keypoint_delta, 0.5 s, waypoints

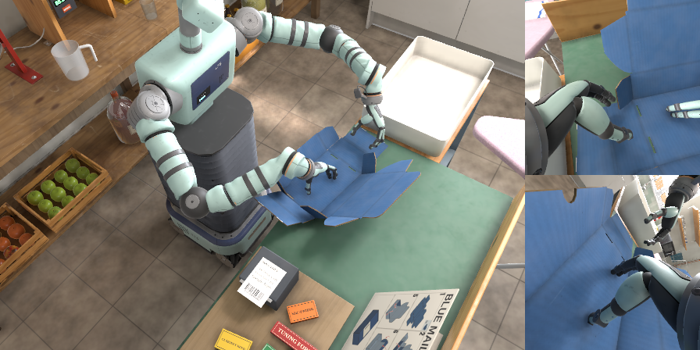R 114 1161 775, 15 98 -15, 80 -3 60, 81, tips 13 -8 102, 18 82 106, 4 90 105. L 254 1092 894, -53 78 -32, -78 -31 54, 58, tips 13 -4 105, 18 -74 105, 4 -75 105. Base. Camera 1175, -5 82 57, 100 6 0

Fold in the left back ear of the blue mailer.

R503512503505497505481504489t504501500i506492502m501501500 L520489506501517548531519508t500515499i500486499m500485500 B500500500
